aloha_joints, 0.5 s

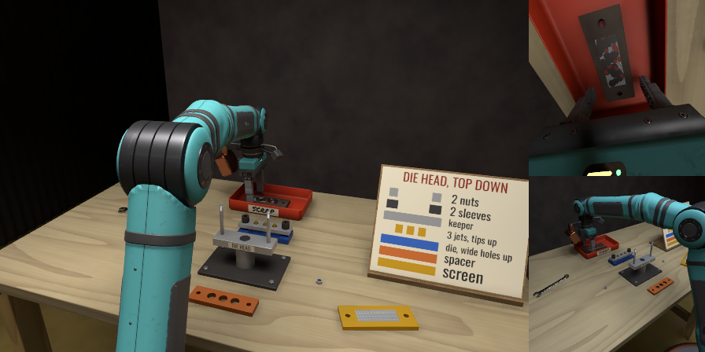R joints 18 18 83 -3 78 -81, 798 -251 34, -2 -4 -100, -89 45 0, 75. Base. Camera -254 -149 519, 92 -11 -38, -12 -99 0
[0.314, 0.322, 1.456, -0.051, 1.370, -1.410, 0.68, 0.000, 0.000, 0.000]

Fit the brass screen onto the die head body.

[0.372, 0.209, 1.456, -0.053, 1.478, -1.518, 0.68, 0.000, 0.000, 0.000]
